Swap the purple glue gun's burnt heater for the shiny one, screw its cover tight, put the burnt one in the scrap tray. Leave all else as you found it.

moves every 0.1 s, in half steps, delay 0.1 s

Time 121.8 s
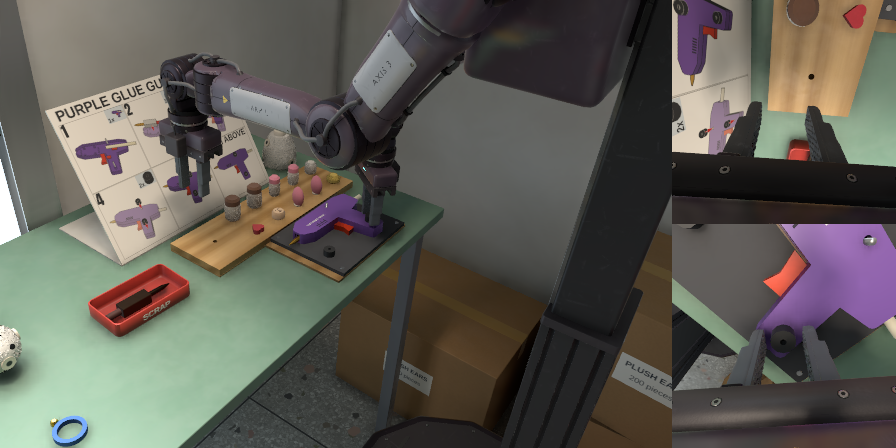C533 R526664512500600500462500592034e588573550 L441644498500600500582500442040e508581437

R500500500500382500500
R502500499498384501500e476476515
R502498499500410500500
R502498499500458500500
hold
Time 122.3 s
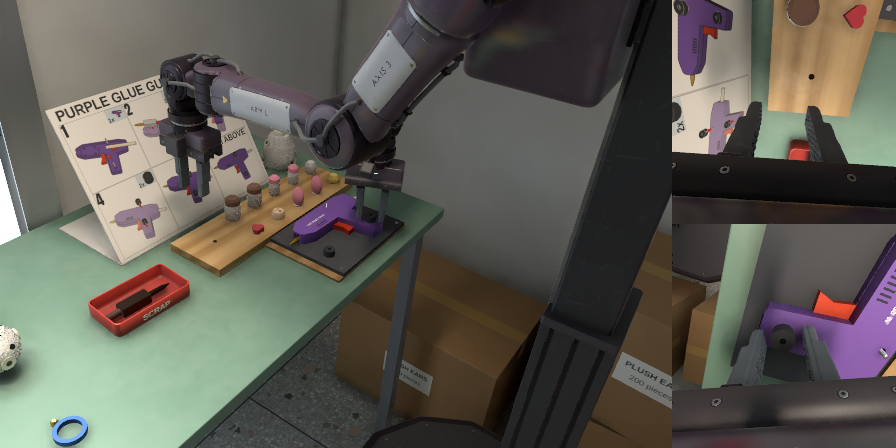C533 R526664512500600500402500519034e581566555 L441644498500600500582500442040e508581437

hold
R502498499500500500500
hold
hold
R502500499500500500478
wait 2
R502498496
hold
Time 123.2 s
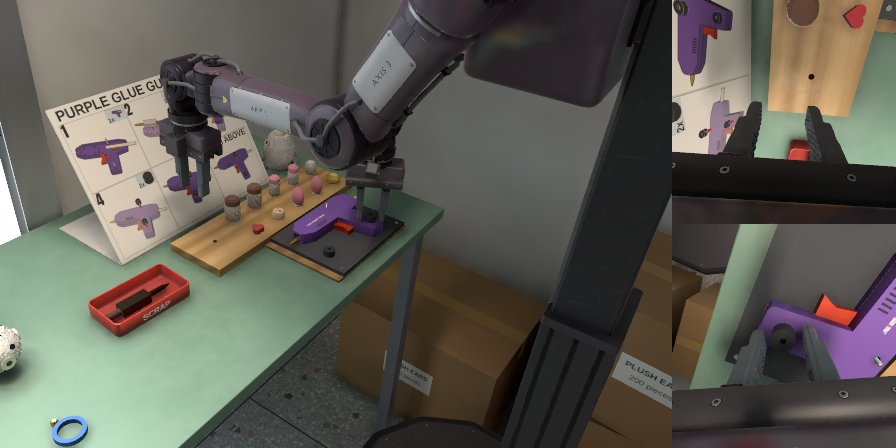C533 R526664512500600500400500509034e581565555 L441644498500600500582500442040e508581437

hold
hold
hold
R500498497500528500500
R500498497500574500500
R500498497500606500500
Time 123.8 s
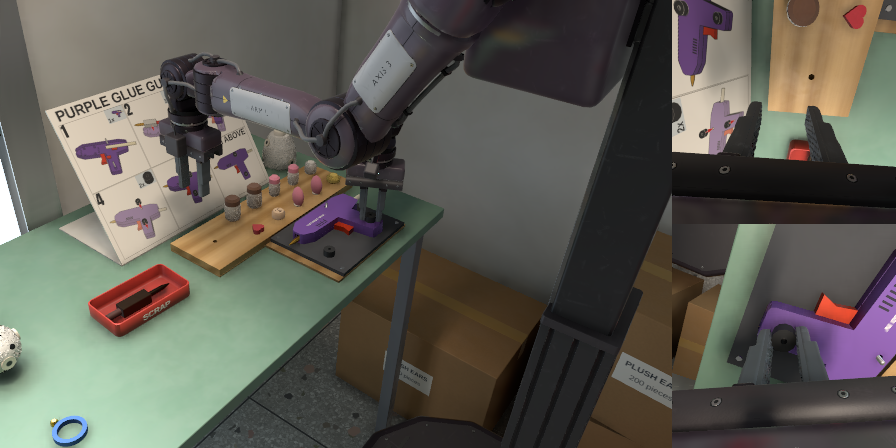C533 R526664512500600500402500517021e581566555 L441644498500600500582500442040e508581437

R500498497500618500500
R500498497501620502500e527530476
R499500498501618502500
R499500498500618500500
R499498498500618500500
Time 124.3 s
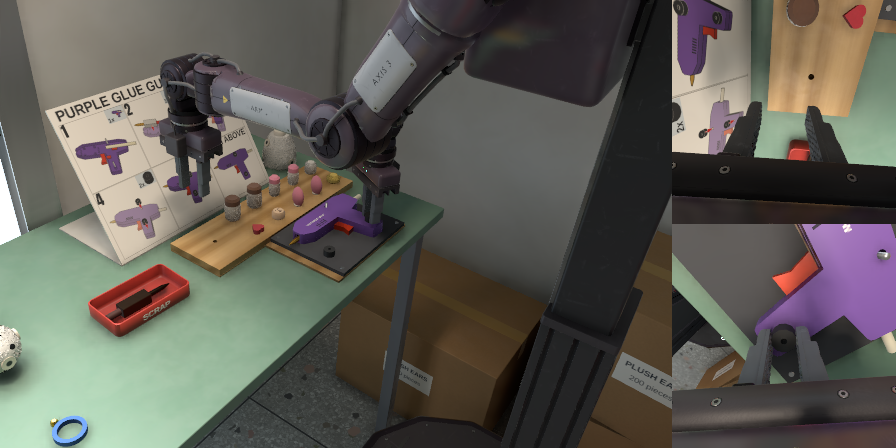C533 R526664512500600500468500595021e588573549 L441644498500600500582500442040e508581437

R499498498501618502500
R500498500503618500500e524530463
R500498500502618499500
R500500497500618500500
R502500499501616502500
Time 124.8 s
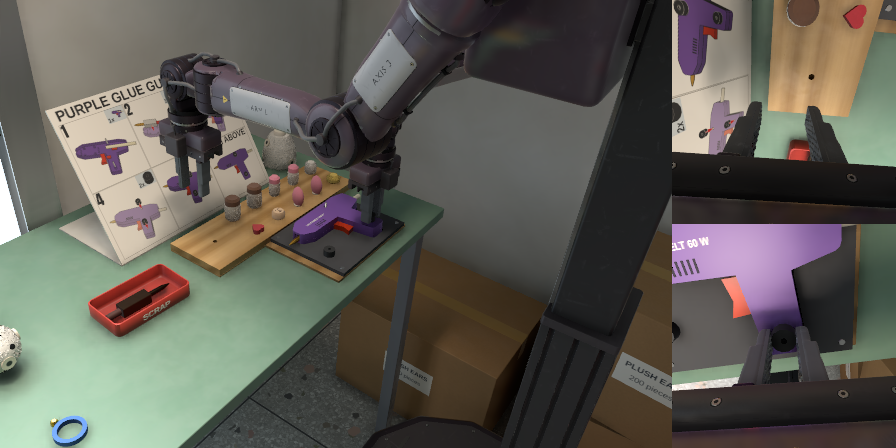C533 R526664512500600499572500569021e595581540 L441644498500600500582500442040e508581437

R502498499502616499500e522528448
R502498499502616499500
R500500497502618499500
R502500499500618500500
R502500499500616500500
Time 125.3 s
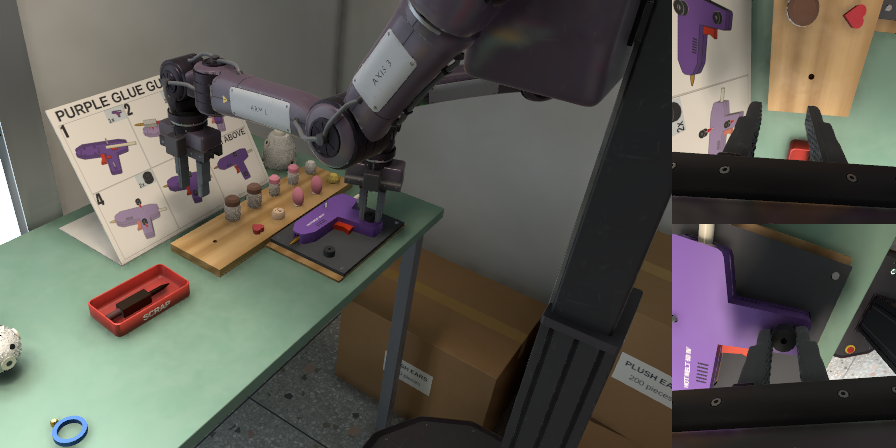C533 R526664512500600500594500465021e602588527 L441644498500600500582500442040e508581437

R500500497500616500500
R500498497500616500500
R503498497500616500500
R502500499500616500500
R502500499500616500500
